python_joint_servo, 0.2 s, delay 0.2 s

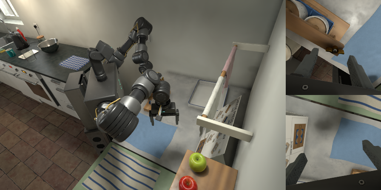R joints 159 46 -126 130 -77 45 84, 360 -332 331, 0 0 -100, -98 18 0, 110. L joints 131 9 -105 136 -55 23 23, 327 75 204, 0 1 -100, -27 -96 -1, 58. Torso joints 669. Base. Camera 282 -887 1026, -1 75 -66, 98 -12 -14
right.servo_j([2.776, 0.808, -2.204, 2.268, -1.343, 0.785, 1.472])
right.gripper.move(0.110)
left.servo_j([2.282, 0.159, -1.830, 2.376, -0.965, 0.394, 0.401])
left.gripper.move(0.058)
torso.move(0.669)
base.move(0.000, 0.000, 0.000)

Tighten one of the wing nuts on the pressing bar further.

left.servo_j([2.280, 0.149, -1.822, 2.379, -0.960, 0.385, 0.451])
